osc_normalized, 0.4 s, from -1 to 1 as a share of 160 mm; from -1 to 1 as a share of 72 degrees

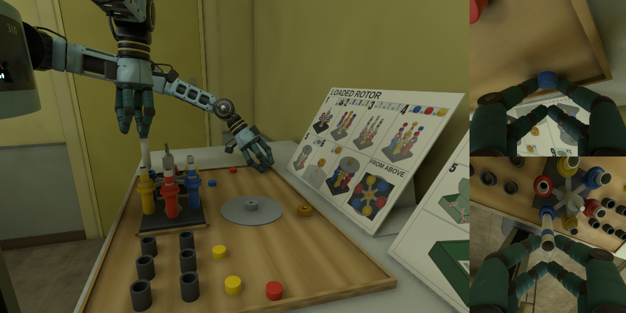R 354 -64 211, -12 -7 -99, 39 -92 2, 11, tips 18 -13 131, 19 14 131, -19 6 128, -19 -6 128. L 707 135 35, 51 -39 -77, 60 80 0, 18, tips 19 17 130, 19 -17 131, -19 -7 128, -19 7 128. Base. Camera 449 -638 301, 19 94 -28, 98 -21 -3

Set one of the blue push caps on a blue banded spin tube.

[0.002, 0.002, -0.209, 0.000, 0.000, 0.000, 1.00, 0.000, 0.000, 0.000, 0.000, 0.000, 0.000, 0.000, 0.000, 0.000, 0.000, 0.000, 0.000, 0.000, 0.000, 0.000, 0.000, 0.000, 0.000, 0.95, 0.000, 0.000, 0.000, 0.000, 0.000, 0.000, 0.000, 0.000, 0.000, 0.000, 0.000, 0.000, 0.000, 0.000, 0.000]
